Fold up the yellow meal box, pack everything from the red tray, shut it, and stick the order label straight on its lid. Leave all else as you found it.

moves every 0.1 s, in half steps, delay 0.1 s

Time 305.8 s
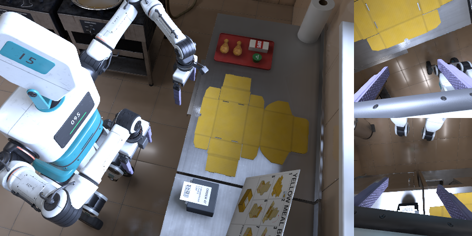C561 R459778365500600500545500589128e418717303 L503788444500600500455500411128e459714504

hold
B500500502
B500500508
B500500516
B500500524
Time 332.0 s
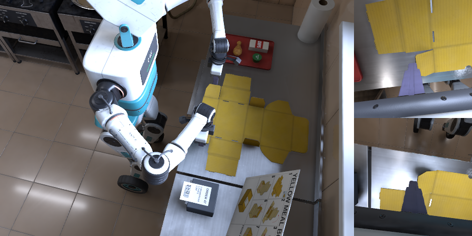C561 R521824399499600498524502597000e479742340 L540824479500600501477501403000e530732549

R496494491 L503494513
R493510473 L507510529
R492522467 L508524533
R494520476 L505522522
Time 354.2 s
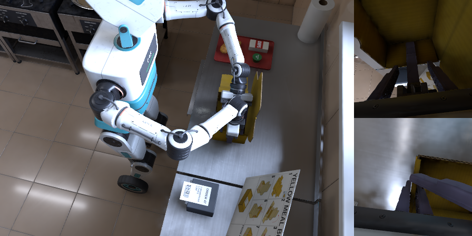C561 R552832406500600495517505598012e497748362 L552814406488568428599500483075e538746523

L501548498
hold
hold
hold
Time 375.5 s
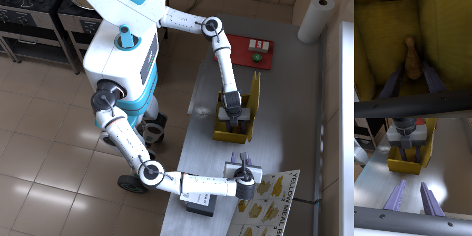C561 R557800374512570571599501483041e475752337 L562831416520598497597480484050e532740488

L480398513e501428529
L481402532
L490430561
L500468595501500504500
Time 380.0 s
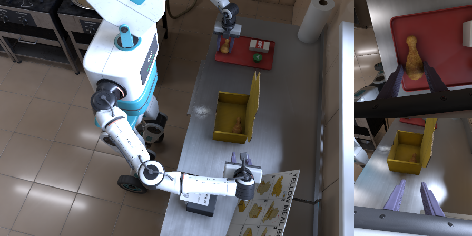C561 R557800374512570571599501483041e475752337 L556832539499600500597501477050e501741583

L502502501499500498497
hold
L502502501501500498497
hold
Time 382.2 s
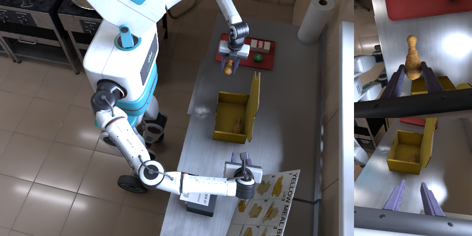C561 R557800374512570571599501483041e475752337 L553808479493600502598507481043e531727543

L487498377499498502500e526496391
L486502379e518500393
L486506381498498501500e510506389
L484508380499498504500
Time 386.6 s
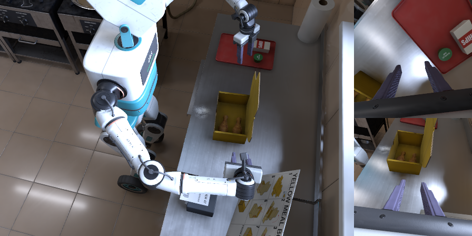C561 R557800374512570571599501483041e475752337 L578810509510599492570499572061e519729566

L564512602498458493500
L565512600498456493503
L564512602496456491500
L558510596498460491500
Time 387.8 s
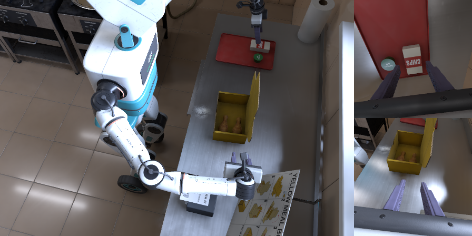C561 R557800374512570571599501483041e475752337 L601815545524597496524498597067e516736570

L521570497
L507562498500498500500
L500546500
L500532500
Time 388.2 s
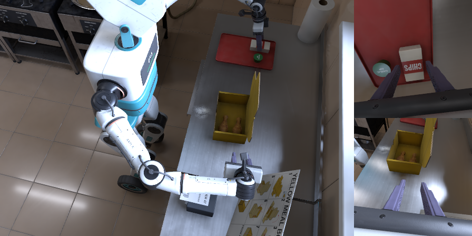C561 R557800374512570571599501483041e475752337 L605830544523597496523498597067e520741567

L502518501
hold
hold
L498498499500500500497
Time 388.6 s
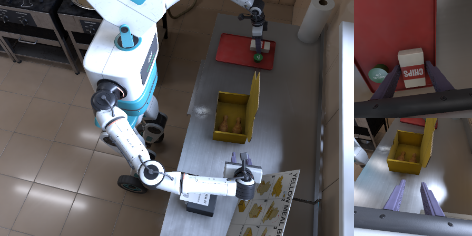C561 R557800374512570571599501483041e475752337 L605833544523597496523498597067e521742566

hold
L499500502
hold
L500502500500500500497
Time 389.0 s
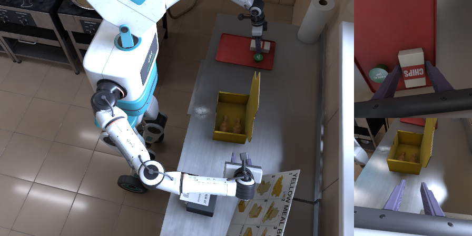C561 R557800374512570571599501483041e475752337 L605833544523597496523498597064e521742566

hold
L500500500500500500497
hold
L500498500500500500497
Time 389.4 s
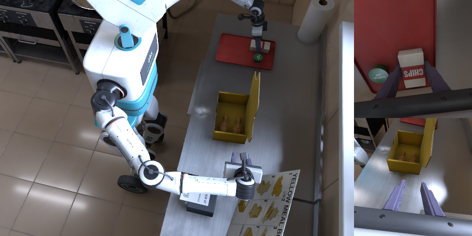C561 R557800374512570571599501483041e475752337 L605833544523597496523498597058e521742566

hold
L500500500500500500497
hold
hold
hold
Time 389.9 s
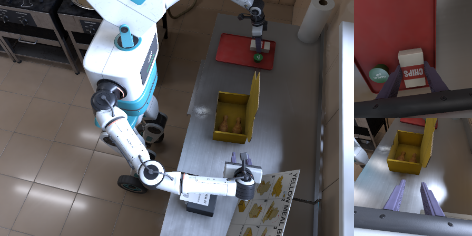C561 R557800374512570571599501483041e475752337 L605833544523597496523498597054e521742566

L498464491
L495426480
L483416461
L470432442e488462507
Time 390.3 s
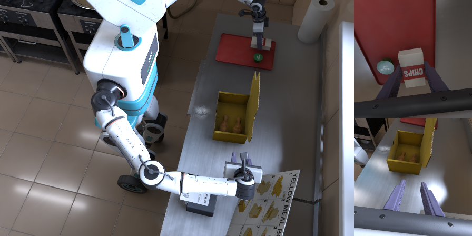C561 R557800374512570571599501483041e475752337 L604823541524597496523498597054e520739567

L456456424
L443476411502498501500
L438486405
L438486405
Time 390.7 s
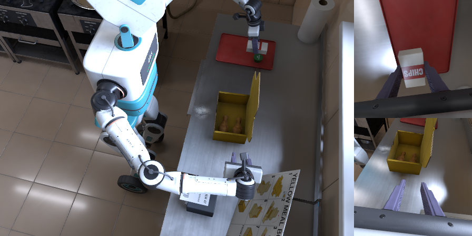C561 R557800374512570571599501483041e475752337 L593814523524597497522497597054e517732569

L438484405500498500500e512476478
L439486403e519474468
L438486405499498502500e523476460
L440486406499498502500e524476455
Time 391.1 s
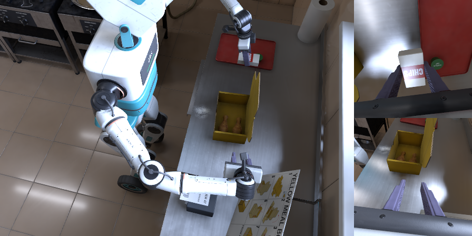C561 R557800373512570571599501483041e475752337 L578810499524597498521496598054e521726561

L440484404e526476447
L440486404500498500500e527474437
L448490399
L457496396499498502500
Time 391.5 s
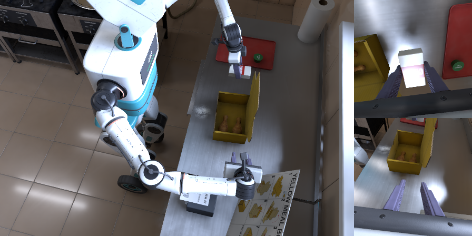C561 R557800374512570571599501483041e475752337 L566808481525597499519496598054e526721552

L468500392499496502500
L477506391500496500500
L484510388e517500387
L491510394500498500500
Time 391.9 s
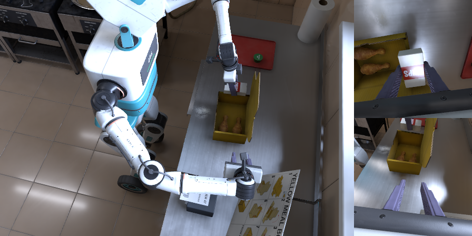C561 R557800374512570571599501483041e475752337 L560809453524597501517495598054e534720523

L494506436
L497500481
L502498501
hold
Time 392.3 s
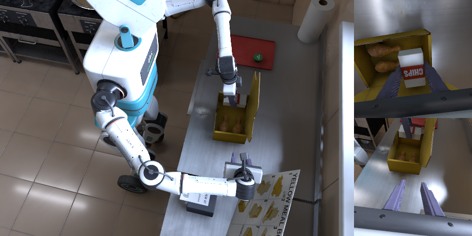C561 R557800374512570571599501483041e475753337 L559809445524597501516495599054e534720515

hold
hold
L501498502
hold
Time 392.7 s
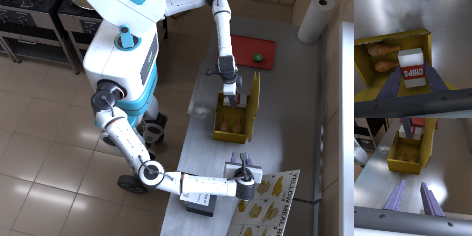C561 R557800374512570571599501483041e475753337 L559809445524597501516495599054e534720515

hold
hold
L500536500
L499572502
L499584502
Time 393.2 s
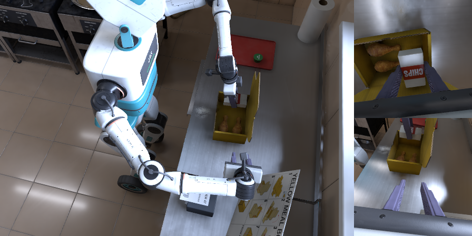C561 R557800374512570571599501483041e475753337 L559812445524597501516495599054e535722515

L499578502
L498564501
L500544500500500500507
L500522500
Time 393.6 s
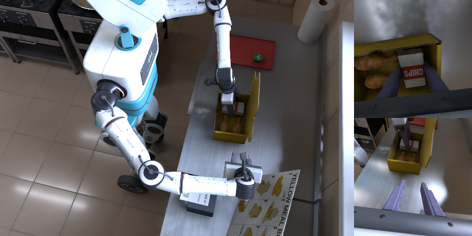C561 R557800374512570571599501483041e475753337 L559829445524597501516495599054e537731512

hold
hold
L500492500
L500456500
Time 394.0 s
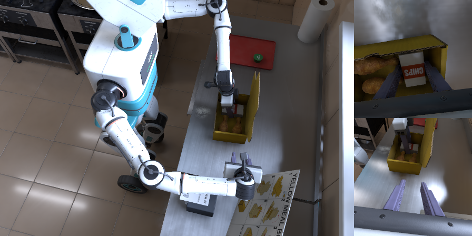C561 R557800374512570571599501483041e475753337 L559832445524597501516495599061e537732512

L500418500
L499400502e488442515
L500406508502504501500
L503440550503522503500
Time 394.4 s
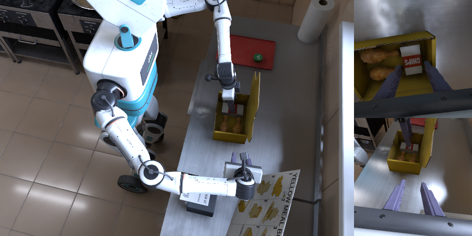C561 R557800374512570571599501483041e475752337 L559817445524597501516495599061e535724515

L506476597505542505500
L508490620506552508500
L510492620508556508500
L522498613508558508500
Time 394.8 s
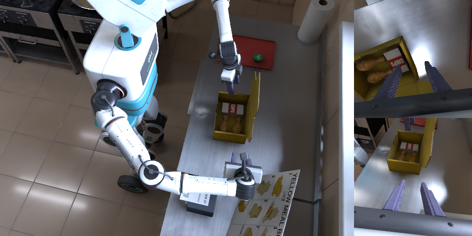C561 R557800374512570571599501483041e475752338 L560808467520598497547493588061e530722542

L536502607508558508500e467518586
L555508599508558508500e474520561
L569512592509560506500e486526538
L576516590509560506500e497526518
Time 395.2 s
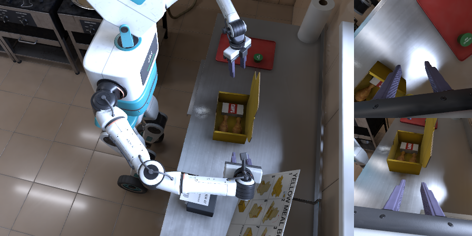C561 R557800374512570571599501483041e475753337 L570809490512599495581493558061e524727558

L578516589509560506500
L579516587509560506500
L579516587509560506500
L581514587509560506500
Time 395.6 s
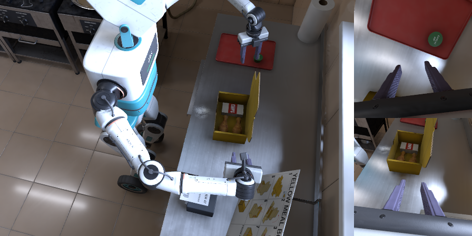C561 R557800374512570571599501483041e475752337 L587812510504600497599497516061e526733557

L576514580507554506500
L546508547505534503500
L515504514
hold
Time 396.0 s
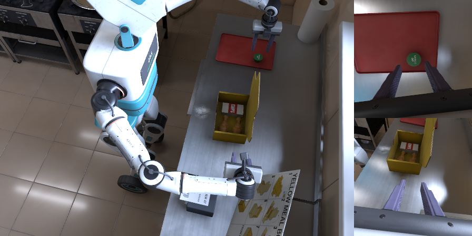C561 R557800374512570571599501483041e475752337 L599815523498600499599502486061e530737550

hold
L502498501501500498500
hold
L501518502
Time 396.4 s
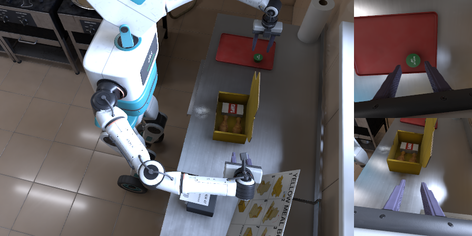C561 R557800374512570571599501483041e475752337 L599815523499600500599501485061e530736550

L501550504
L501568504
L501566502
L500552500
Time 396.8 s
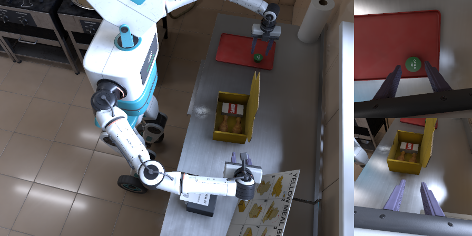C561 R557800374512570571599501483041e475752337 L600825524499600500599501485061e531742549

L500540500
L500524500
L500510500
hold
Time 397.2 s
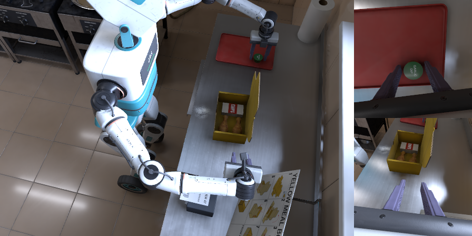C561 R557800374512570571599501483041e475752337 L599833524500600500599500485061e532745549

hold
L500500500500500500497
L500500500500500500496
hold
hold
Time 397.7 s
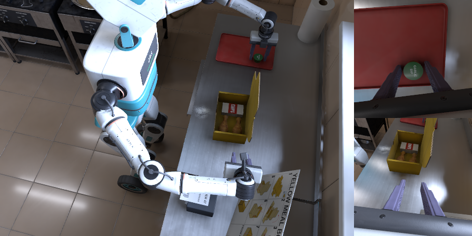C561 R557800374512570571599501483041e475752337 L599833524500600500599500484058e532745549

L500500500500500500497
hold
L500498500500500500497
hold
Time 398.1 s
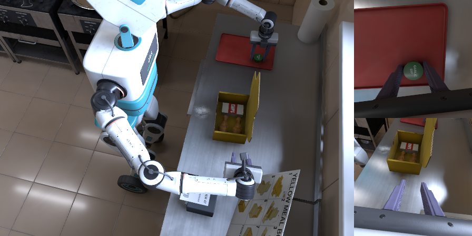C561 R557800374512570571599501483041e475752337 L599833524500600500599500484051e532745549

L500500500500500500497
hold
L500500500500500500497
L500500500
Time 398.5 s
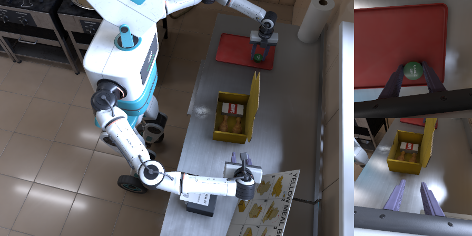C561 R557800374512570571599501483041e475752337 L599833524500600500599500484046e532745549

hold
L500500500500500500497
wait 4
L500460492e500476500
L495422478e495454505
L478414459
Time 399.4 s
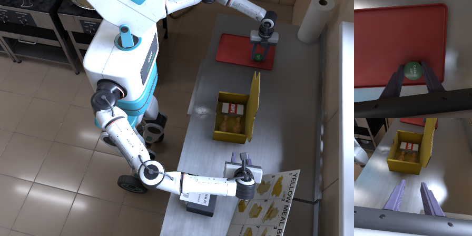C561 R557800374512570571599501483041e475753337 L600827523500600500599500484045e531740549

L457430441
L441452425
L430472413
L425480408
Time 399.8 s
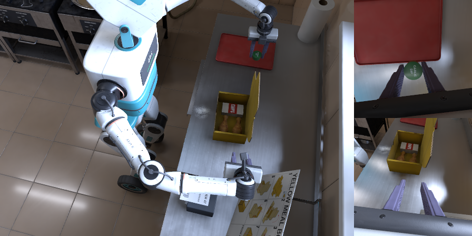C561 R557800374512570571599501483041e475753337 L591814511500600500599500484045e529734552

L423480407e502474486
L423480407e506474477
L425480406e509476467
L433484400
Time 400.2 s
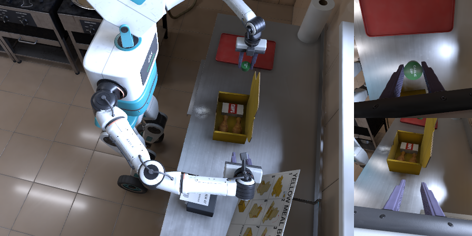C561 R557800374512570571599501483041e475752337 L572809488500600501599500485045e530727547

L443490394
L457496389
L470504385
L480510381
